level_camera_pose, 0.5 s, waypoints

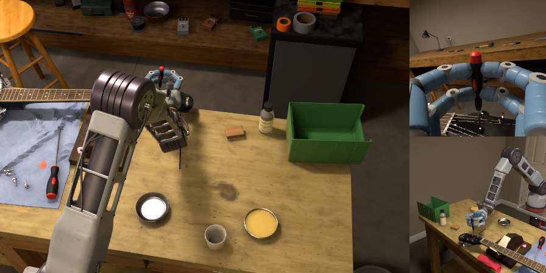R -163 1009 1035, -19 -4 98, 96 19 19, 9, tips 18 -13 130, 18 11 130, -18 9 131, -18 -10 131. Base. Camera 1194, -2 79 61, 100 2 0
R459752509481496598596519519009t500500500i500500500m500500500r500500500 B500500500

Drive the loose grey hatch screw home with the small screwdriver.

R459752508420484557556510582000t500517488i501473478m501478483r501526478
